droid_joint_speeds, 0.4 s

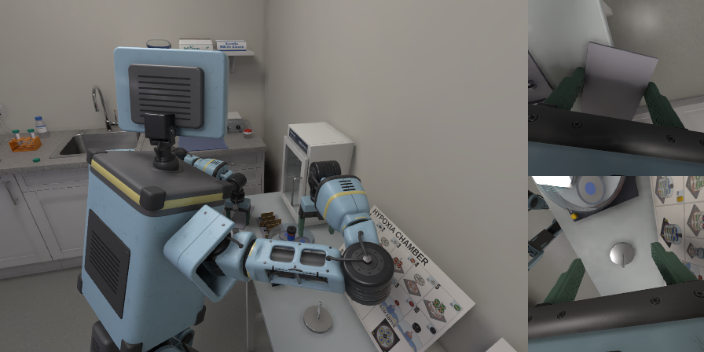R joints 131 71 -94 125 -74 100 3, 363 -330 264, 0 1 -100, 78 -63 0, 90. L joints 94 32 -95 103 75 -79 101, 447 122 12, 0 -2 -100, -48 88 -2, 79. Torso joints 469. Base. Camera -279 -670 850, 66 58 -49, 67 -74 2

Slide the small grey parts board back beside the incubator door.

[0.00, 0.00, 0.00, 0.00, 0.00, 0.00, 0.00, 0.19, 0.07, 0.10, -0.06, -0.08, 0.09, 0.07, -0.73, 0.35, 0.000, 0.000, 0.000, 0.000]
